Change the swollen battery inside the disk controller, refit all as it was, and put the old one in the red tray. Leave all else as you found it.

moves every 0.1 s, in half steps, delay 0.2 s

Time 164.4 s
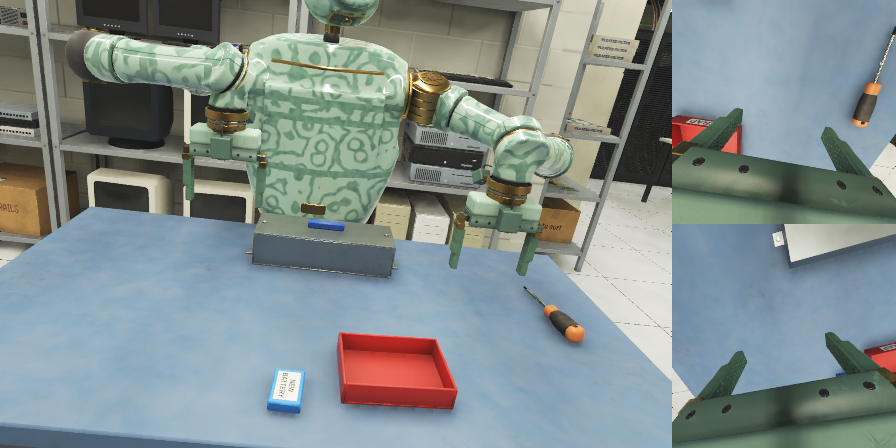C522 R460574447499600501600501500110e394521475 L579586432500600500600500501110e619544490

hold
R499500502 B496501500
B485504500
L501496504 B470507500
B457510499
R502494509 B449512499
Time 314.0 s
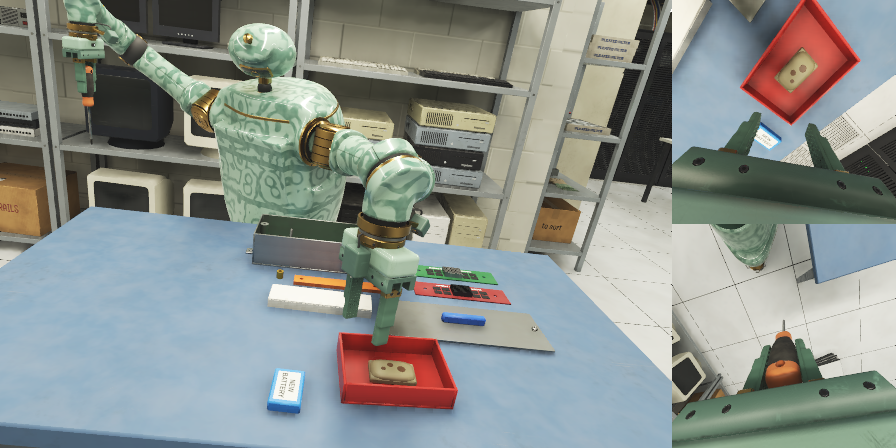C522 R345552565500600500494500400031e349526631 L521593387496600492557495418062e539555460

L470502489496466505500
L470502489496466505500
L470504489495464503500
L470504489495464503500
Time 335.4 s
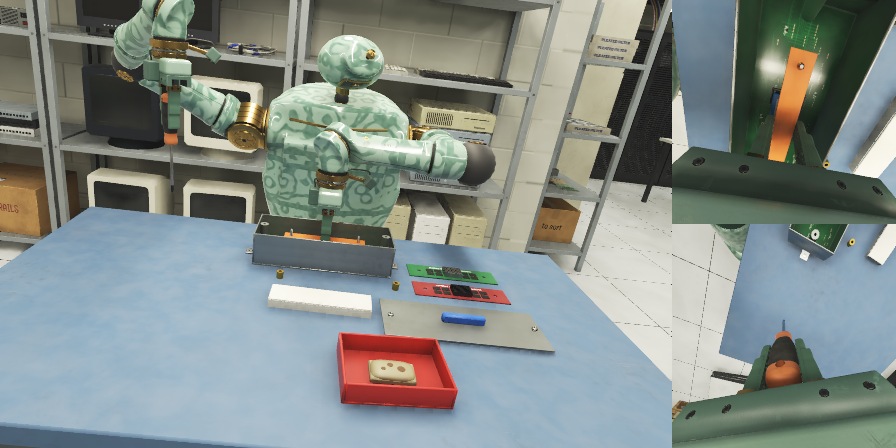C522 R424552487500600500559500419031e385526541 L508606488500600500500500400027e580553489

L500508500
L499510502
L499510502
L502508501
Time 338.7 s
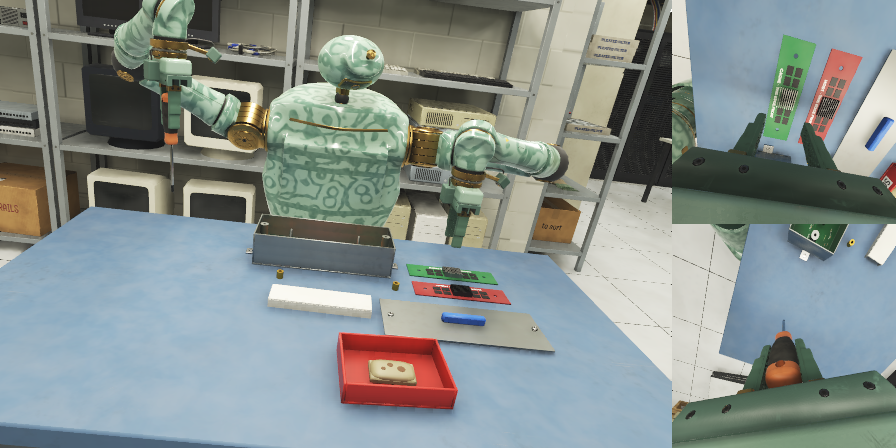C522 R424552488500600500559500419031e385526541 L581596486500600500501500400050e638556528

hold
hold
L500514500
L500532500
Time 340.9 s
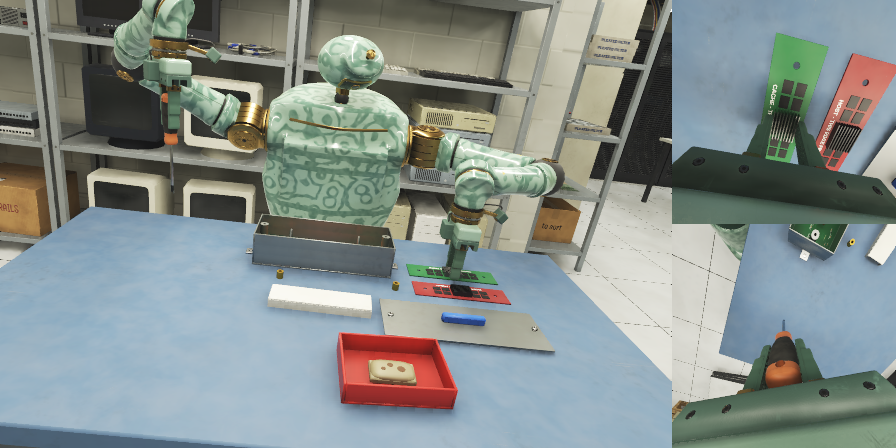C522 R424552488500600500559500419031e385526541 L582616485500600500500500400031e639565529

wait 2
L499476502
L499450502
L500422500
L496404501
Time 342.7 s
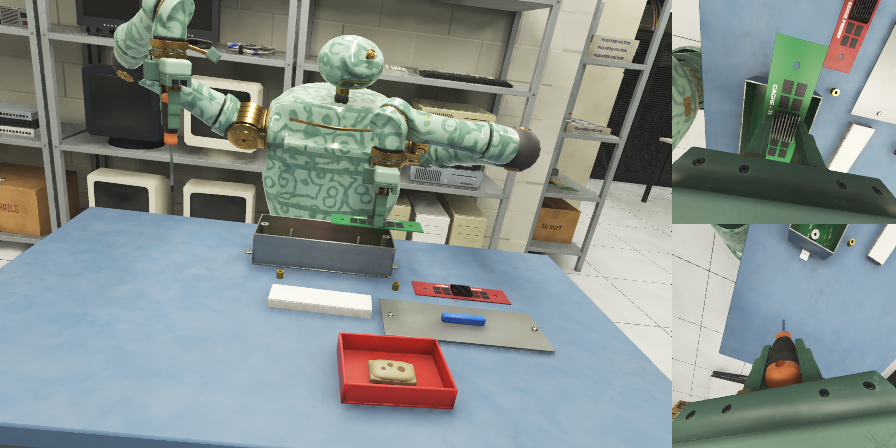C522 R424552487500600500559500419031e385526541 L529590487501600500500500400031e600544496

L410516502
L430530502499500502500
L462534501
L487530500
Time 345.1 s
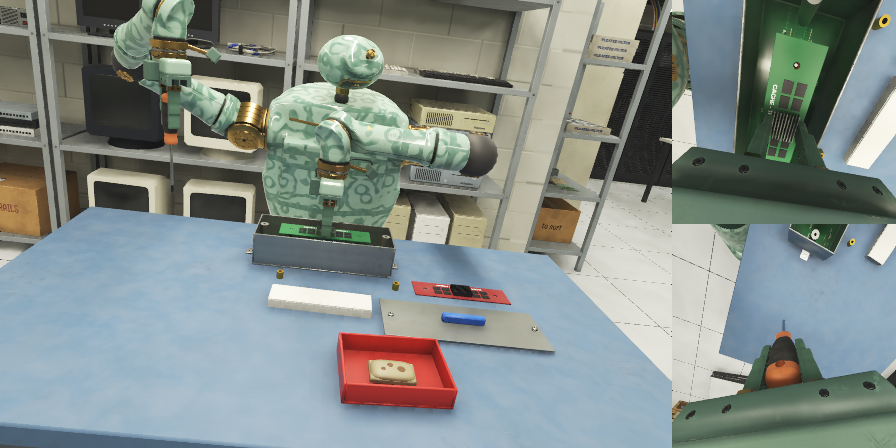C522 R424552487500600500559500419031e385526541 L508600487500600500500500400031e580548490

L499490502
hold
hold
hold
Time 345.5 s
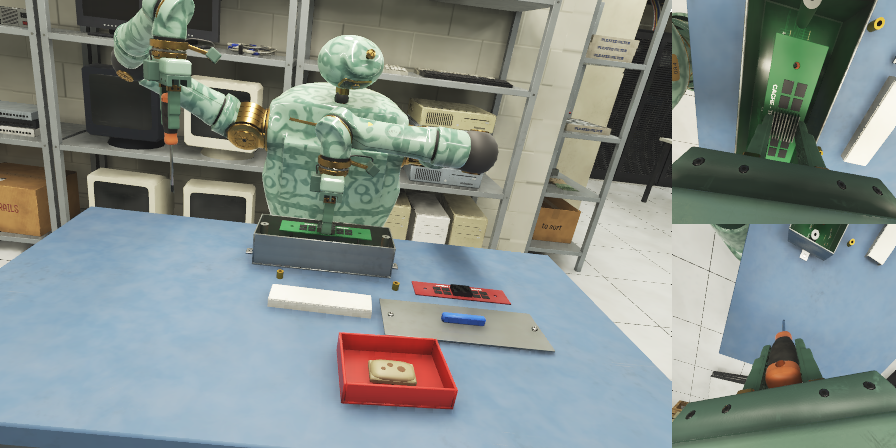C522 R424552487500600500559500419031e385526541 L508598487500600500500500400031e580547490

hold
L501500502
L501502502498498499500
L499506502
L499510502
L502510501
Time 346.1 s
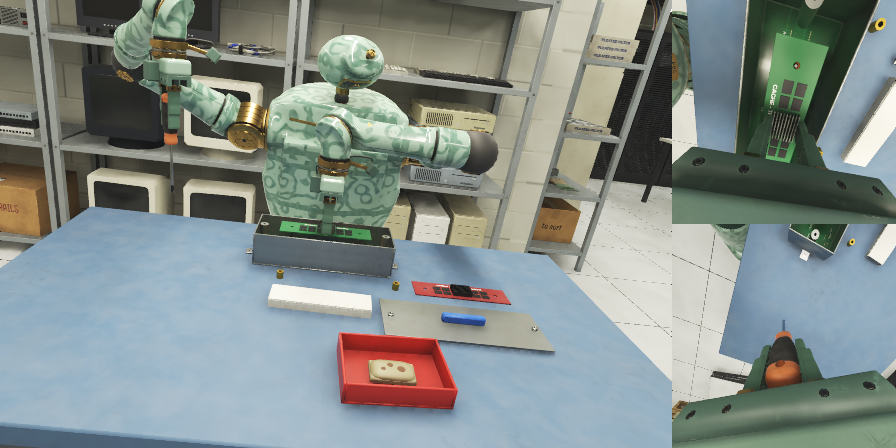C522 R424552487500600500559500419031e385526541 L508599487500600499501499400031e580547490

L502508501
L500510500
L500510500500500500500
L500510500
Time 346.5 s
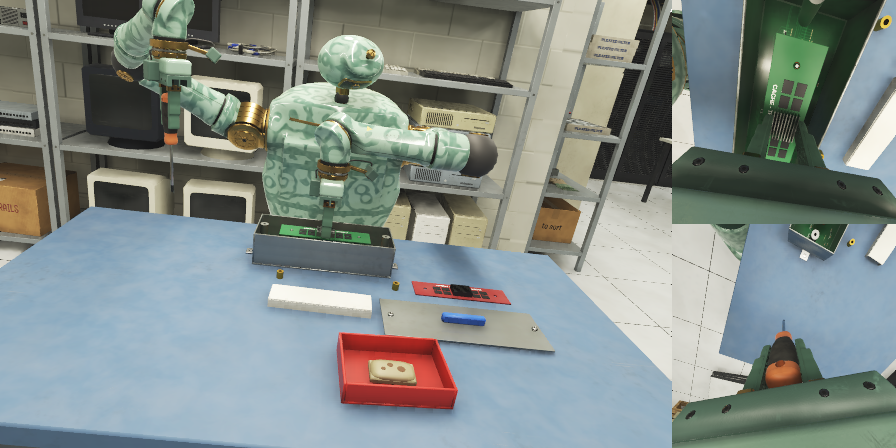C522 R424552488500600500559500419031e385526541 L508602487500600500501500400031e580549490

L500510500
L499508502
L499508502
L502510501
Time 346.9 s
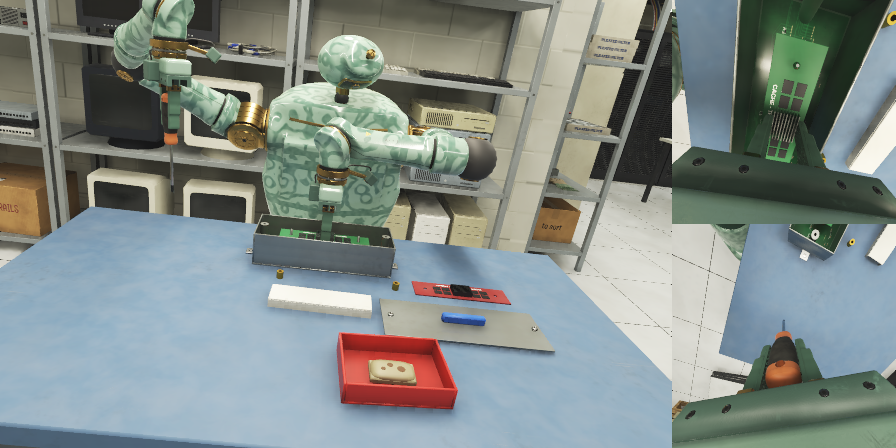C522 R424552487500600500559500419031e385526541 L508604487500600500501500400031e580551489

L502510501
L500508500
L499508502
L500510500
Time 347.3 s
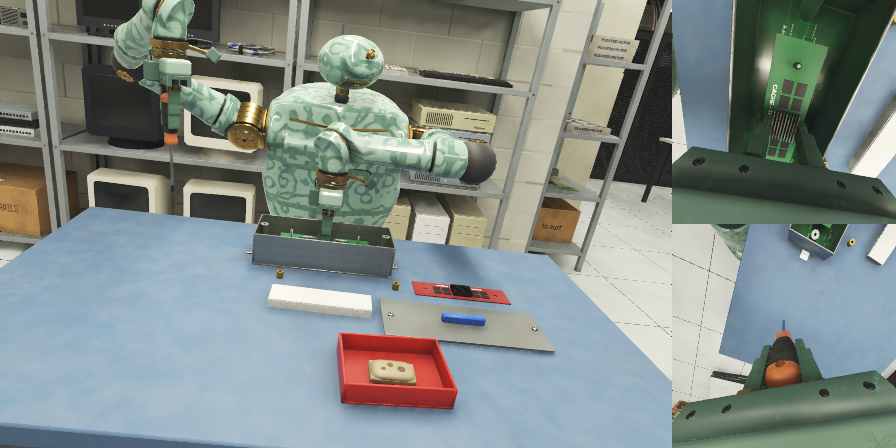C522 R424552487500600500559500419031e385526541 L508606487500600500501500400031e580552489

L500508500
hold
hold
hold
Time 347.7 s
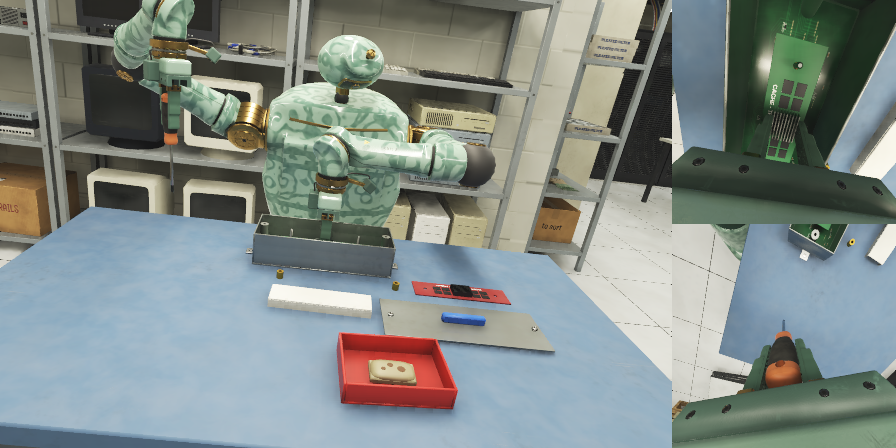C522 R424552487500600500559500419031e385526541 L508608487500600500501500400031e580553489

L502500501500500500519
hold
hold
L499498502
L499486502
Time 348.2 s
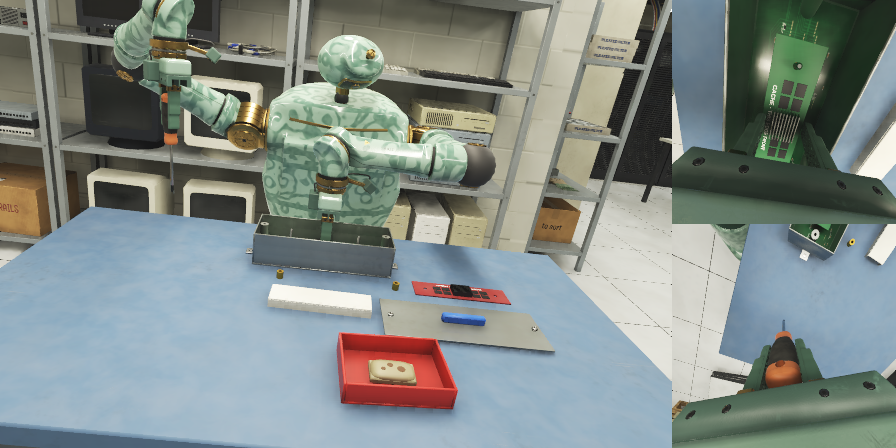C522 R424552487500600500559500419031e385526541 L508608487500600500501500400050e581554489

L499464502
L510442495500500500482
L525424485
L548436471
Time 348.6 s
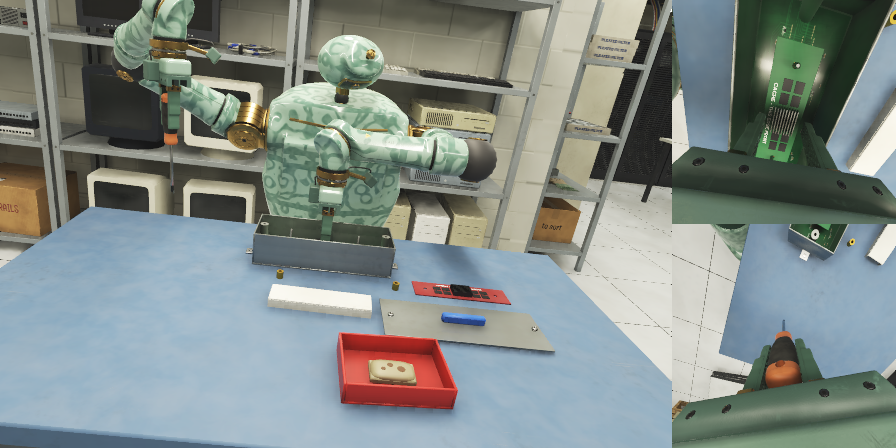C522 R424552487500600500559500419031e385526541 L510599486500600500501500400032e581548490

L572472455e559500513
L586502444e571528513
L590512444
L590512444
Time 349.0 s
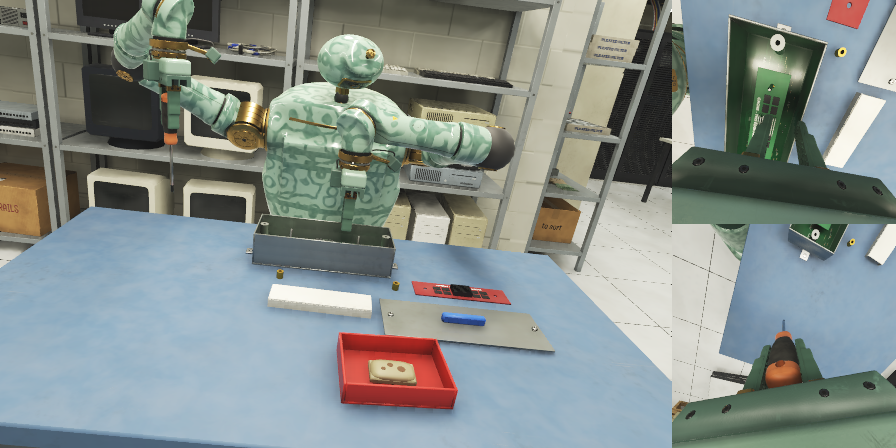C522 R424552487500600500559500419031e385526541 L526594476499600500501500400032e594546493

L588512445
L577512452
L559508463
L536504477
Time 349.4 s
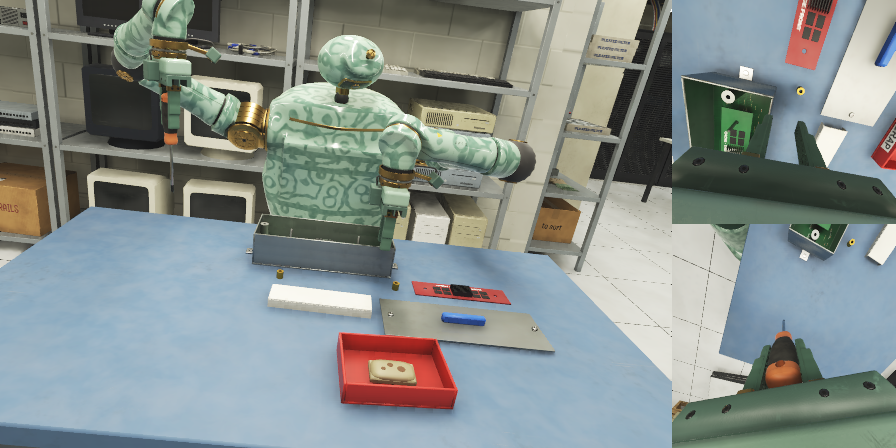C522 R424552487500600500559500419031e385526541 L544596464500600500501500400032e606552497

hold
hold
hold
hold
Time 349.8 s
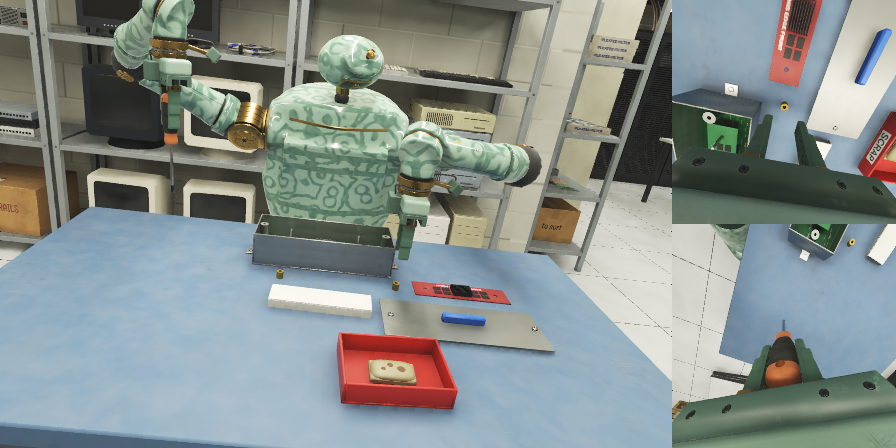C522 R424552487500600500559500419031e385526541 L547597462500600500501500400032e608553498

hold
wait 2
L499514502
L499532502
L500548500
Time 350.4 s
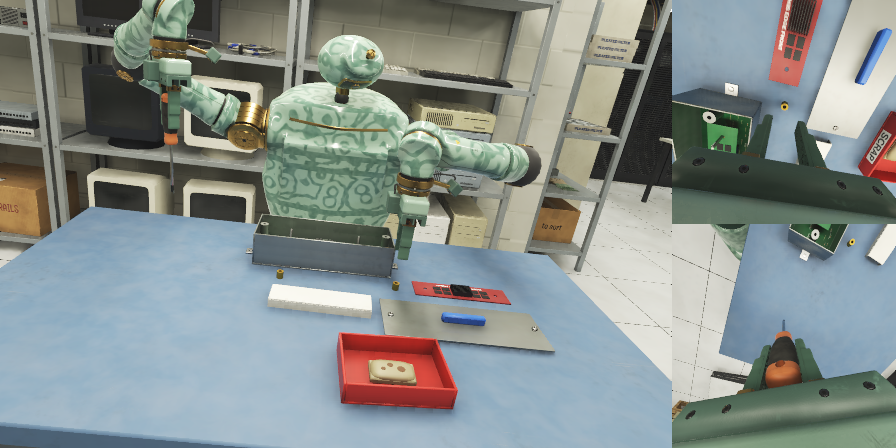C522 R424552488500600500559500419031e385526541 L546598462500600500501500400032e608554498

L500558500
L502556501
L502546501
L499536502
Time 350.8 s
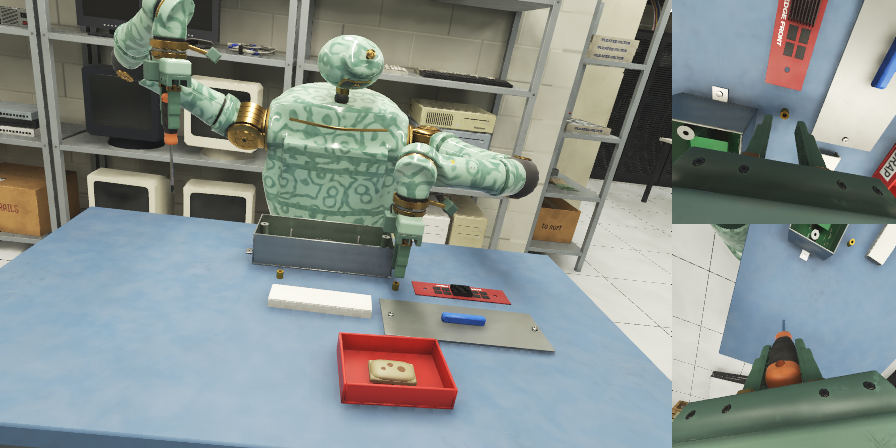C522 R424552487500600500559500419031e385526541 L547610462500600500501500400032e609561498

L499528502
L499516502
hold
hold
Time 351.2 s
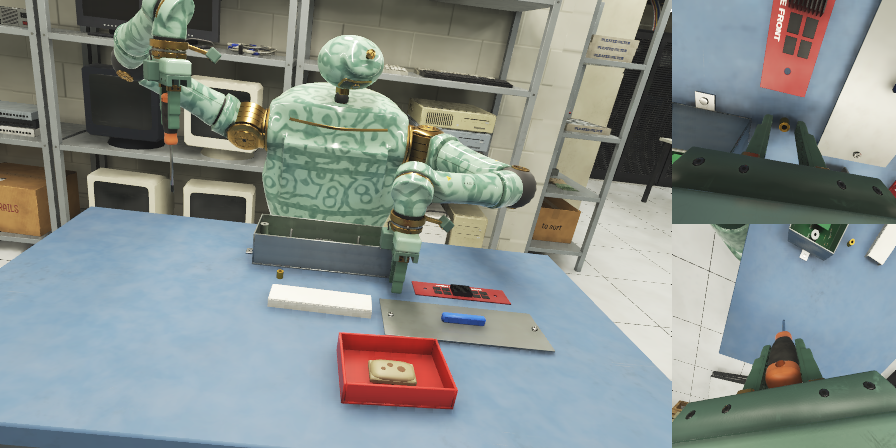C522 R424552487500600500559500419031e385526541 L546616462500600500501500400032e609565498

L502498501498500499475
hold
L500498500
hold
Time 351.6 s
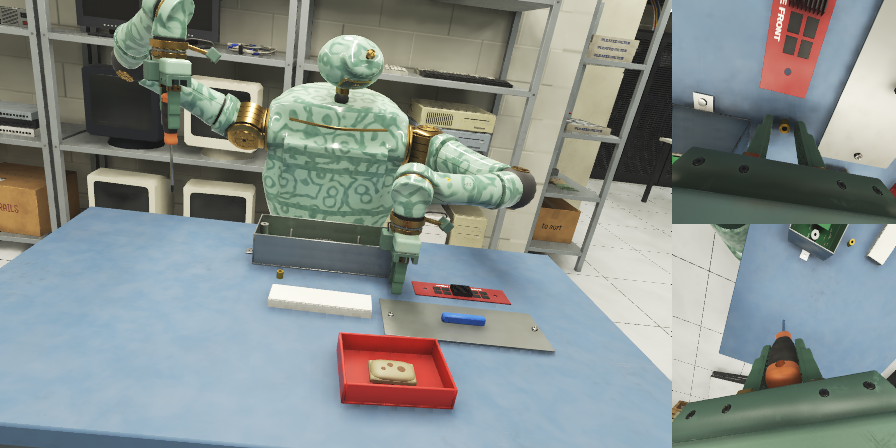C522 R424552487500600500559500419031e385526541 L547616462500600499501499400013e609566498

hold
hold
L499478502
L499454502
L499430502
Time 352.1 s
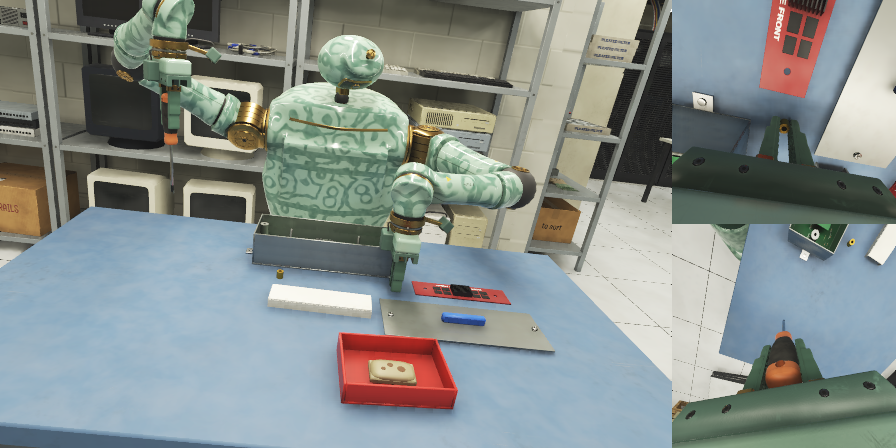C522 R424552487500600500559500419031e385526541 L547614462500600499501499400013e609564498

L499412504
L489410516e490444499
L476422532
L459454554
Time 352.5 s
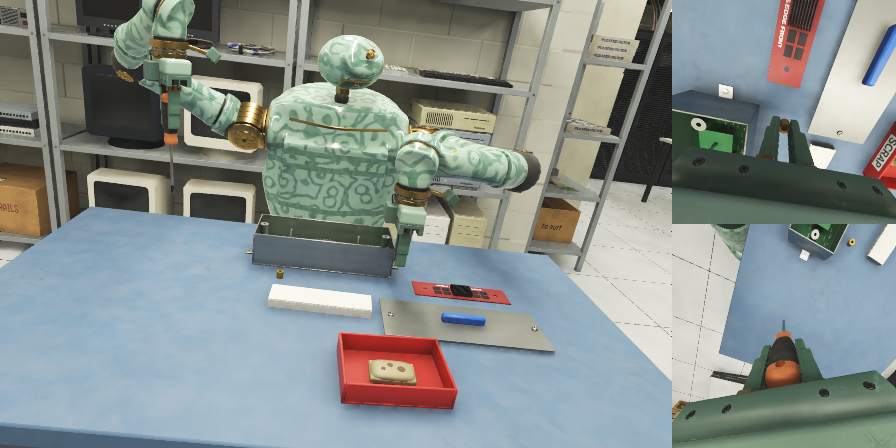C522 R424552487500600500559500419031e385526541 L545597464500600499501499400013e608553498

L445482573
L438496580
L439502578502500501500
L451518565
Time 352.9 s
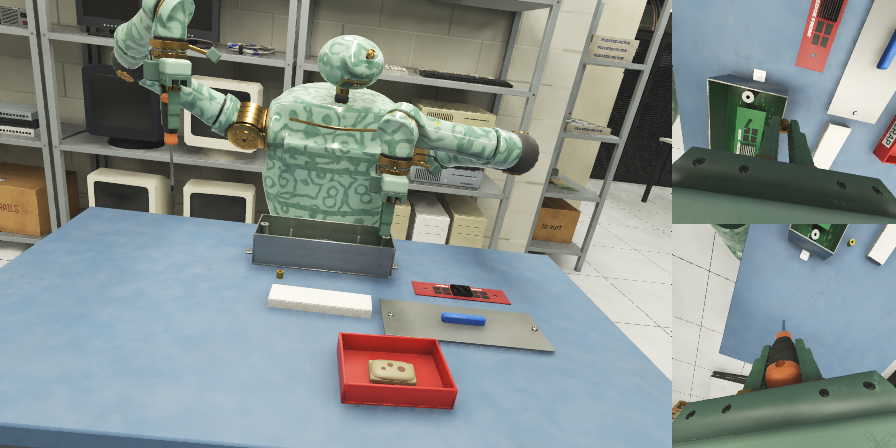C522 R424552487500600500559500419031e385526541 L533591480501600499501499400013e603545497

L465532546
L482534524
L495526509
L499514502
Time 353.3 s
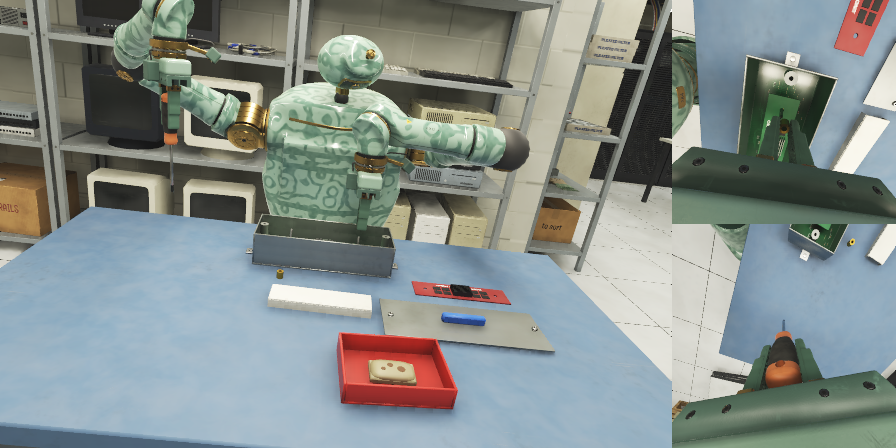C522 R424552487500600500559500419031e385526541 L526596488500600499501499400013e598546495

L500504500
hold
hold
hold
hold
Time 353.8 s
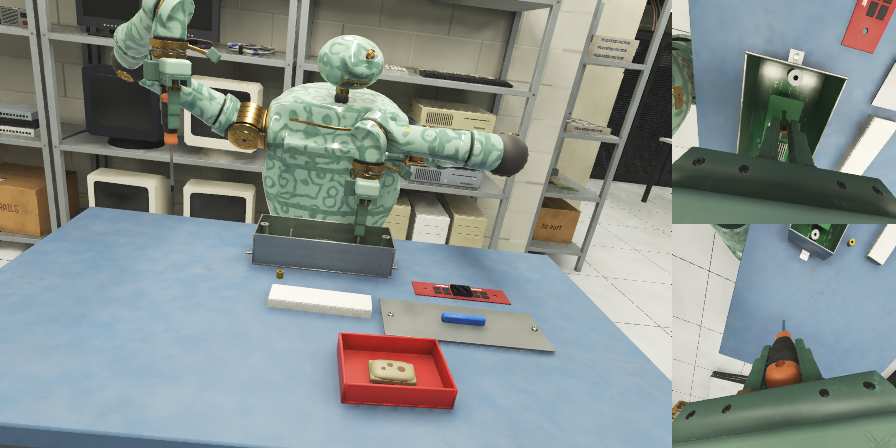C522 R424552487500600500559500419031e385526541 L526598488500600500501500400013e598547495

L502500501
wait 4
L501500502
L503504503
L501508502
L500510500
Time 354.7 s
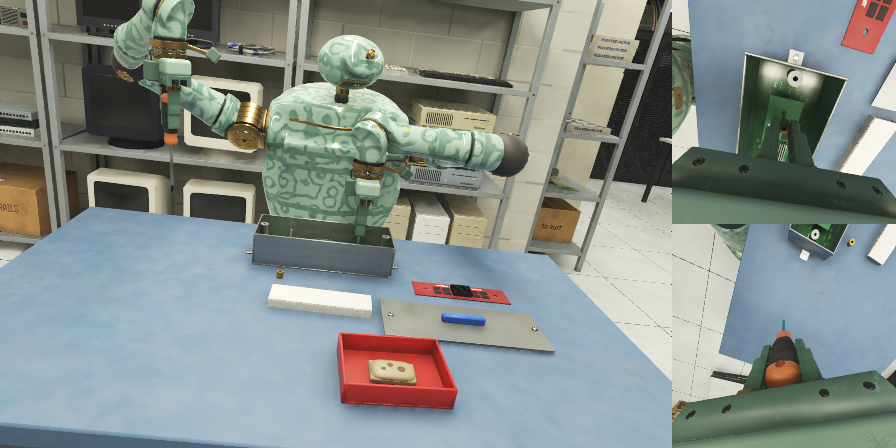C522 R424552487500600500559500419031e385526541 L527599488500600500501500400013e599548495

L500510500
L502510501
L501512502
L502512501
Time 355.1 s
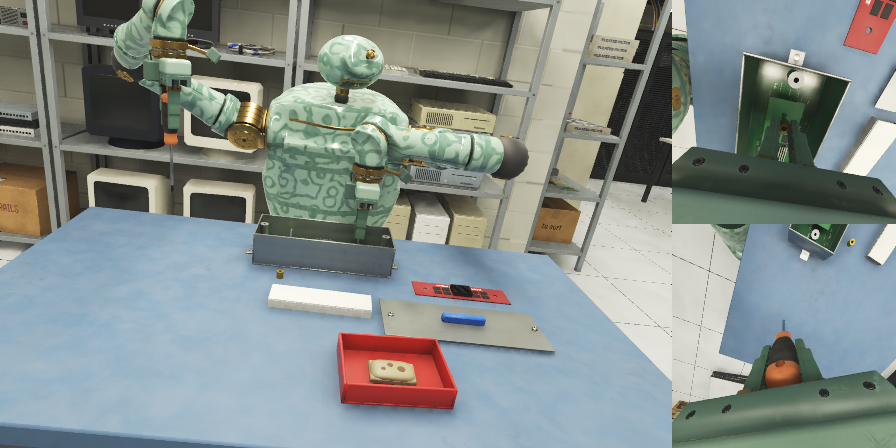C522 R424552488500600500559500419031e385526541 L527601488500600500501500400013e599549494

L502510501
L502510501500500500500e501516498
L502510501
L502510501
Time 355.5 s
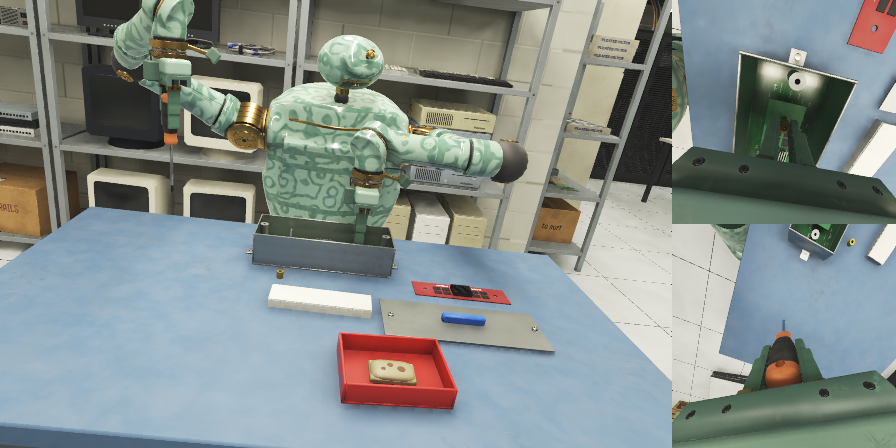C522 R424552488500600500559500419031e385526541 L527604488500600500501500400013e599552494

L502510501
L502510501
L502512501
L502510501
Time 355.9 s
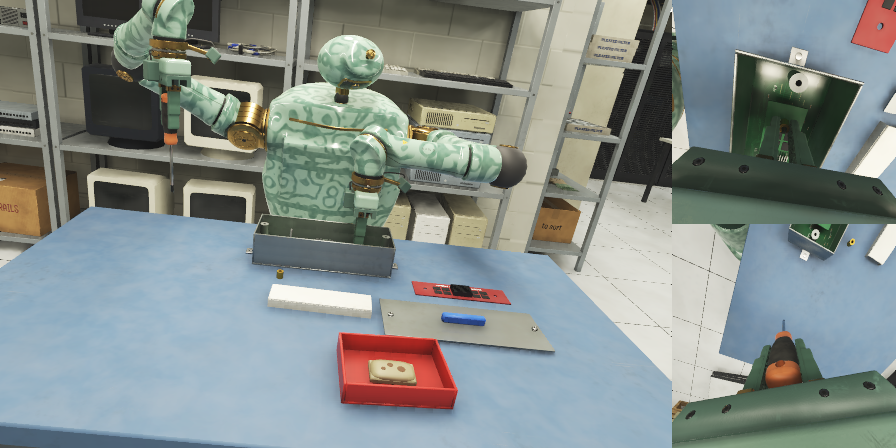C522 R424552488500600500559500419031e385526541 L527606488500600500501500400013e599554494

hold
hold
L502498501500500500519
hold
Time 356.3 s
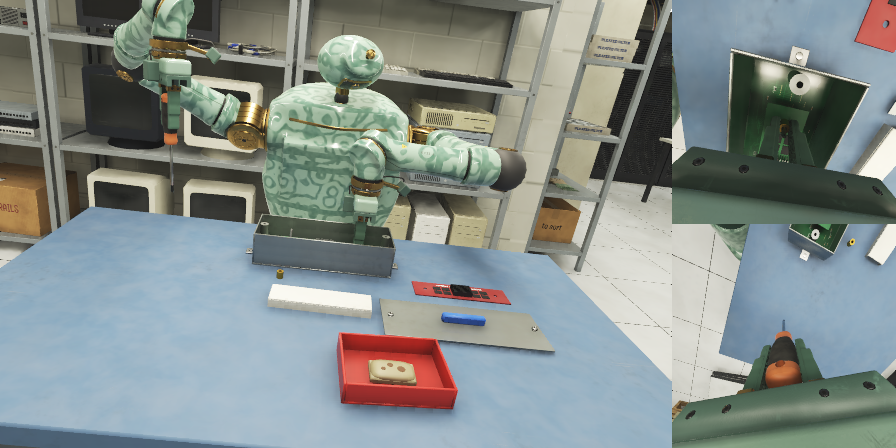C522 R424552487500600500559500419031e385526541 L527608488500600500501500400013e599555494

hold
hold
L499496502
L499482502
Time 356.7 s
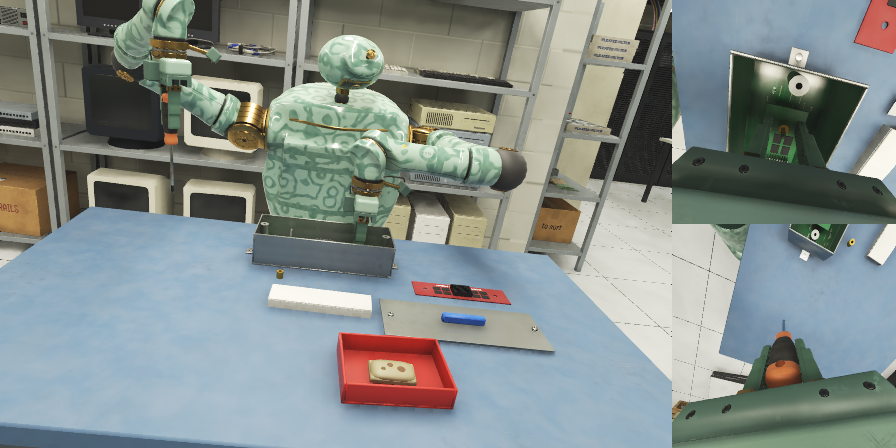C522 R424552487500600500559500419031e385526541 L527607488500600500501500400032e599555494

L498462499
L491440495
L479428487
L456448472
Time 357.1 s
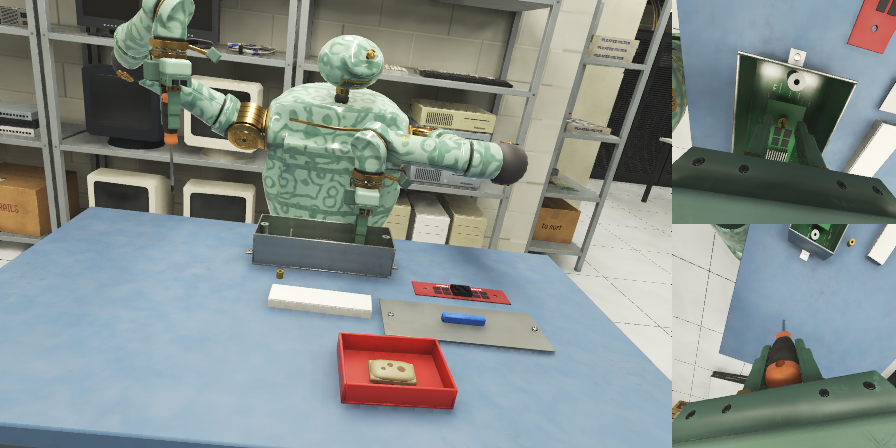C522 R424552487500600500559500419031e385526541 L526600488500600500501500400032e598549494

L434476457
L423498450
L421508449e416518481
L421512449e413524484
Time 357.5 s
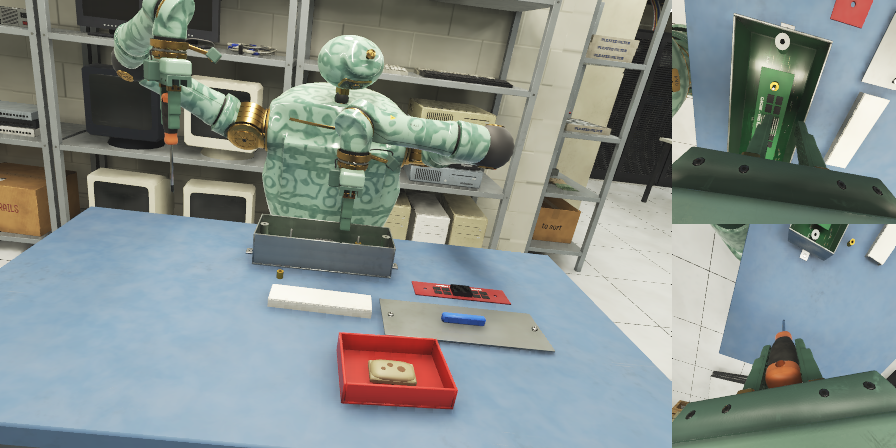C522 R424552487500600500559500419031e385526541 L511593478500600501501501400032e584544491

L421512449
L421512449
L426512453
L444510464
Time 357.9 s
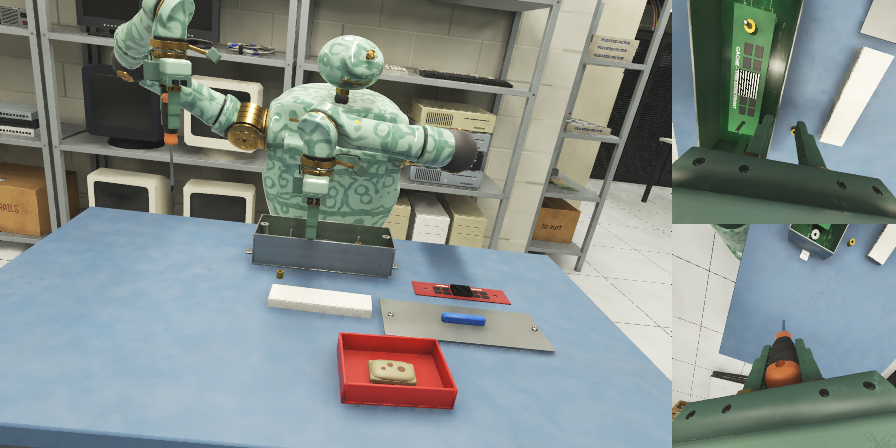C522 R424552487500600500559500419031e385526541 L496595468500600501501501400032e564548489

L461508476
L481504488
hold
hold
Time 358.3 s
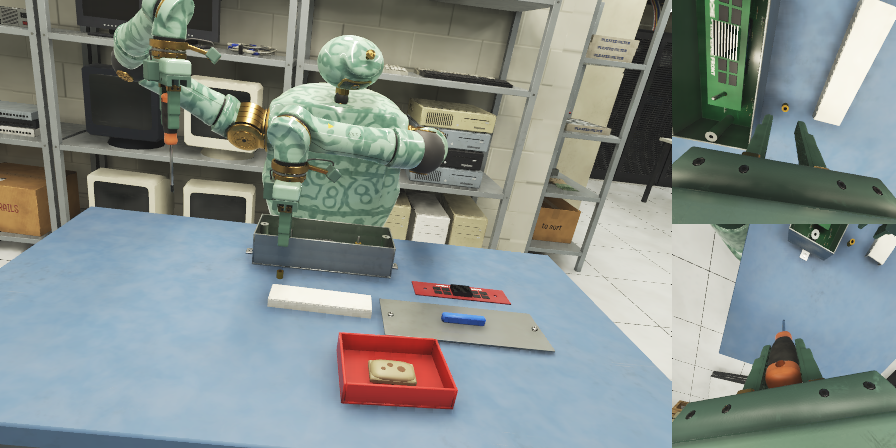C522 R424552487500600500559500419031e385526541 L487597462500600500501500400032e553550491

hold
L500514500
L500532500
L502550501
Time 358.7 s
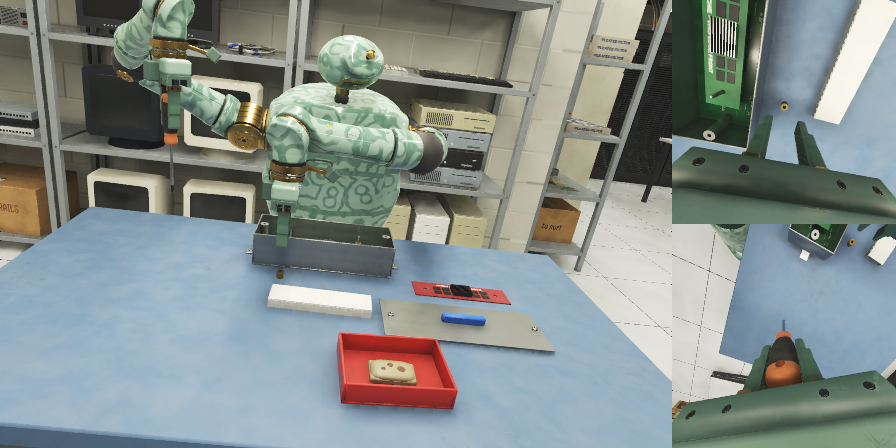C522 R424552488500600500559500419031e385526541 L487598462500600500501500400032e553551491

L502560501
L500554500
L500544500
L499536502
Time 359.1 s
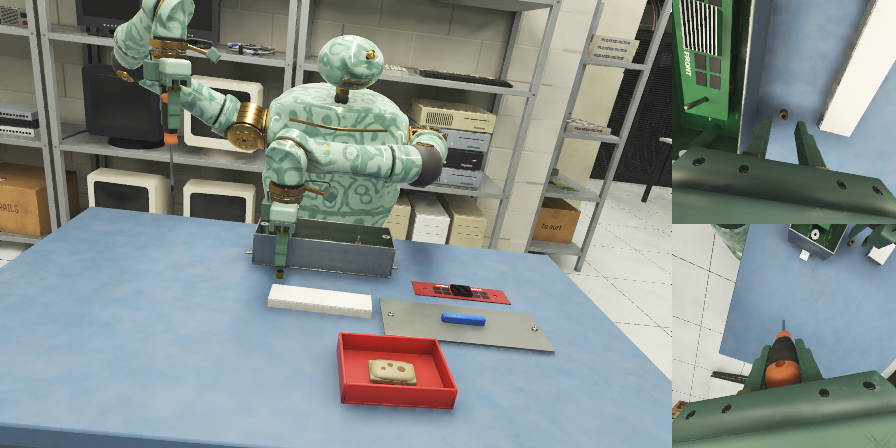C522 R424552487500600500559500419031e385526541 L487610462500600500501500400032e553559490

L501530502
L501516502
hold
hold
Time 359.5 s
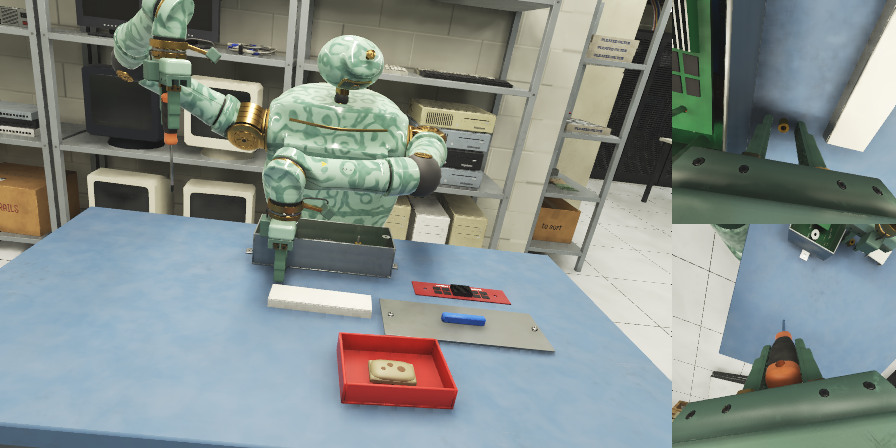C522 R424552487500600500559500419031e385526541 L487616462500600500501500400032e554563490

L500498500500500500475
hold
hold
hold
hold
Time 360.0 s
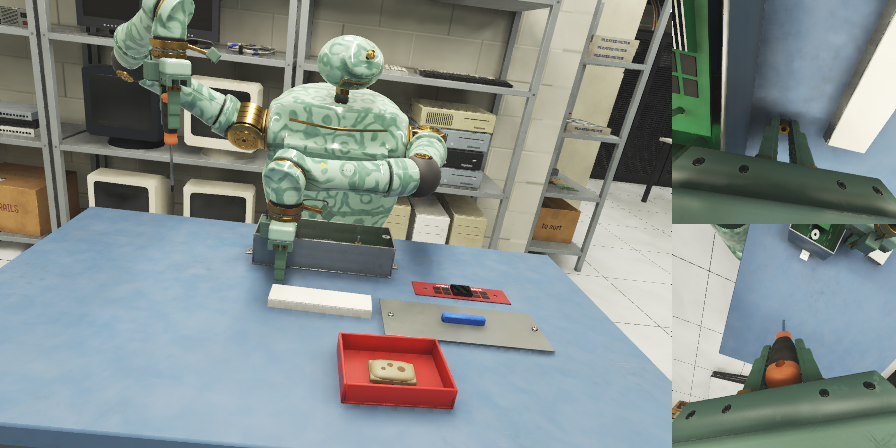C522 R424552487500600500559500419031e385526541 L487616462500600500501500400013e554563490

hold
L502476501
L502450501
L499422502
L500404506
L502410528
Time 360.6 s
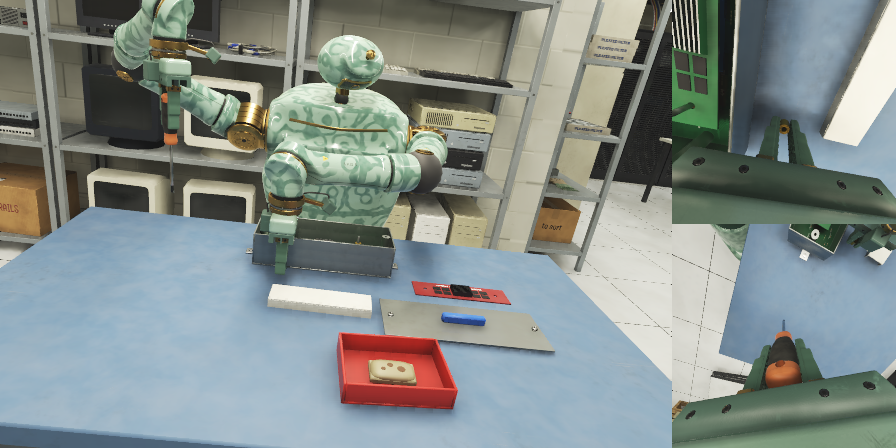C522 R424552487500600500559500419031e385526541 L487609462500600500501500400013e554556490

L506430556
L508460584
L510490599
L508514590
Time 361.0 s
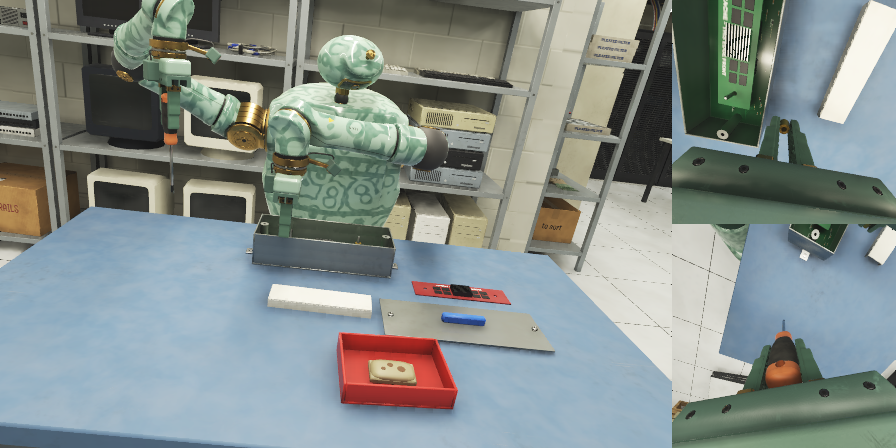C522 R424552487500600500559500419031e385526541 L488591473500600499501499400013e558545491

L506530569
L505534539
L502530515
L501518504
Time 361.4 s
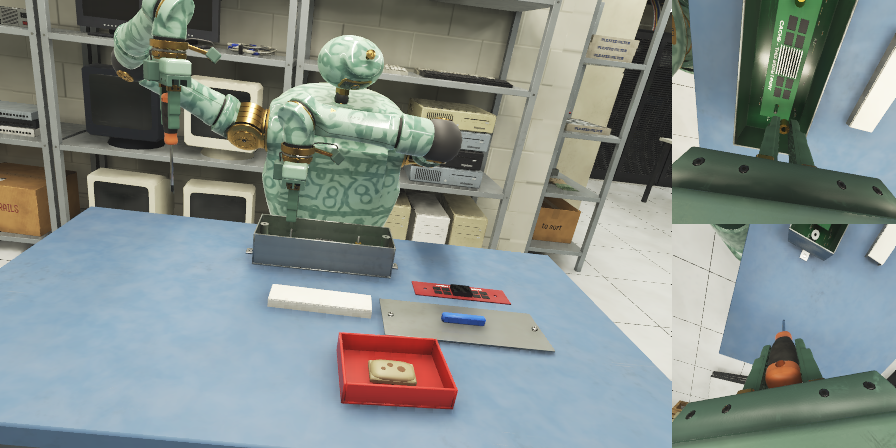C522 R424552488500600500559500419031e385526541 L489595487500600499501499400013e562545490

hold
L500500500
hold
hold
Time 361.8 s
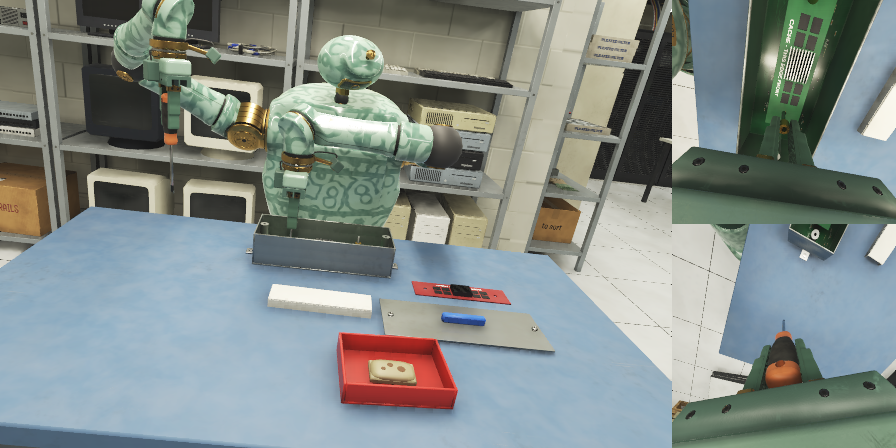C522 R424552487500600500559500419031e385526541 L489598488500600500501500400013e562546490

L501500502
L501502502
L501504502
L499508502
L500510500
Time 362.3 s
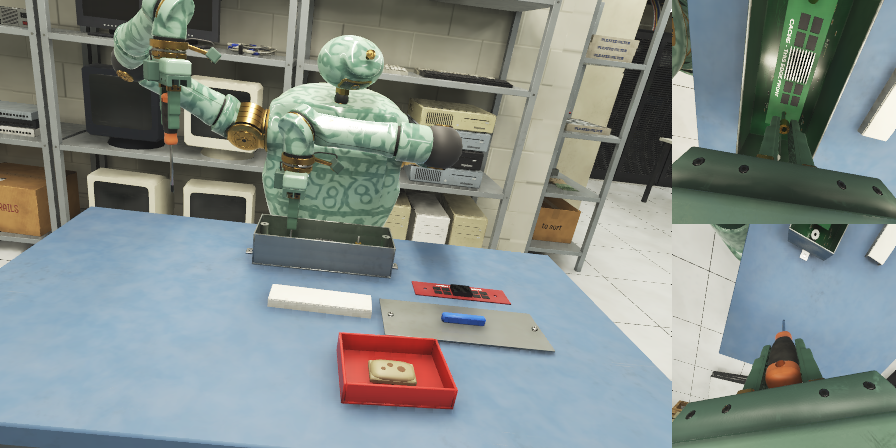C522 R424552487500600500559500419031e385526541 L489599488500600500501500400013e562547490

L500508500
L502508501
L502510501
L500508500
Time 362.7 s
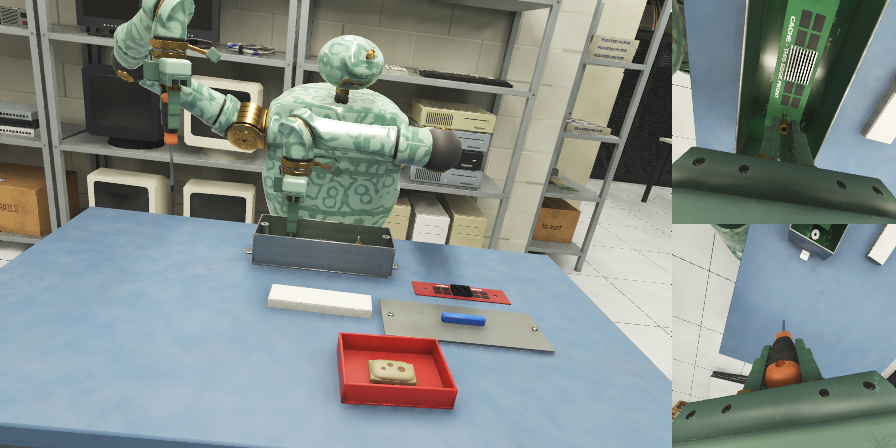C522 R424552488500600500559500419031e385526541 L489601488500600500501500400013e562548490

L500508500
L500510500
L502510501
L502508501
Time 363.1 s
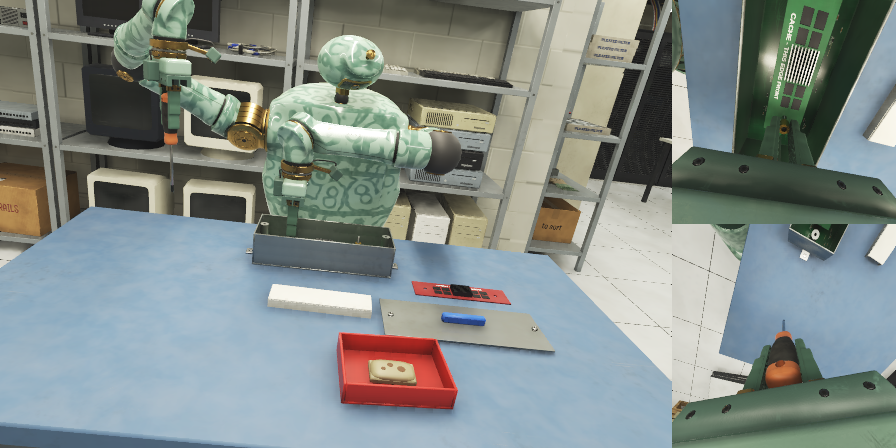C522 R424552488500600500559500419031e385526541 L489604488500600500501500400013e562550489

L500508500
L500510500
L500510500
L502510501
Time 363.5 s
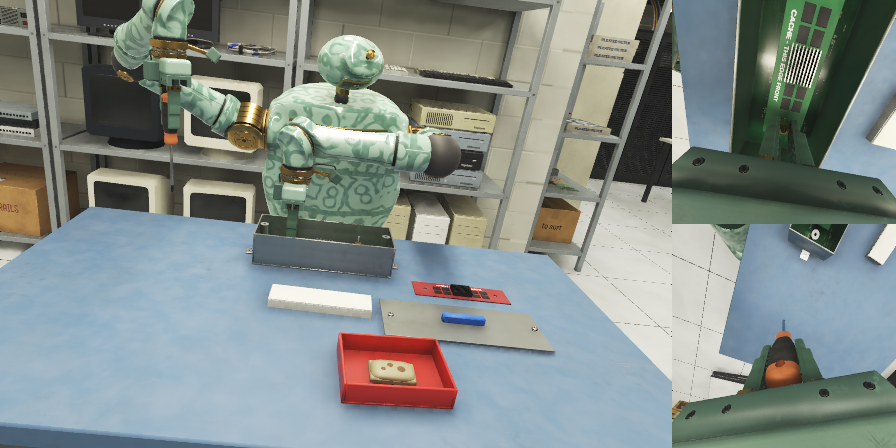C522 R424552488500600500559500419031e385526541 L489606488500600500501500400013e562551489

L502508501
L500504500
hold
hold
